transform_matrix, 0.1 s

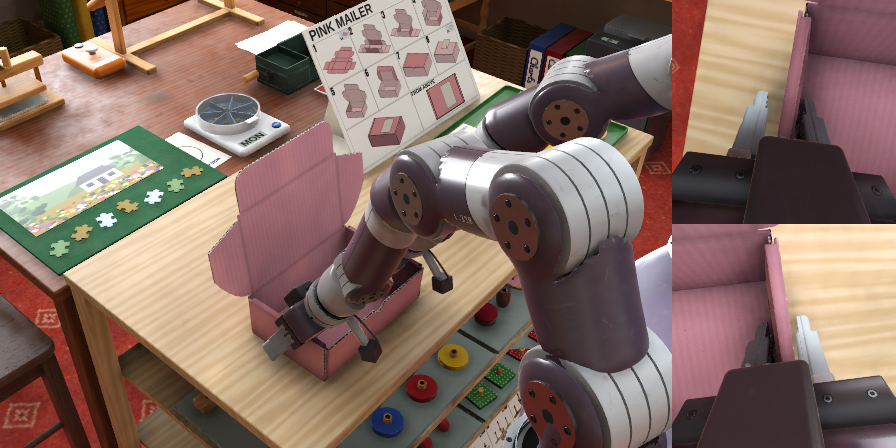R 536 -130 824, 54 -15 -83, 2 -98 19, 26. L 528 107 831, 53 17 -83, 2 -98 -19, 33. Base. Camera -49 641 1689, 51 -58 -63, -75 -66 0
right matrix: 0.842 0.022 0.540 0.536 0.120 -0.982 -0.148 -0.130 0.527 0.190 -0.829 0.824; gripper: 0.026
left matrix: 0.846 0.017 0.532 0.528 -0.090 -0.981 0.173 0.107 0.525 -0.194 -0.829 0.831; gripper: 0.033
base: 0.000 0.000 0.000

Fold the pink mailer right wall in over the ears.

right matrix: 0.832 0.018 0.554 0.536 0.124 -0.980 -0.154 -0.130 0.540 0.198 -0.818 0.822; gripper: 0.019
left matrix: 0.847 0.016 0.531 0.529 -0.090 -0.981 0.174 0.107 0.524 -0.196 -0.829 0.831
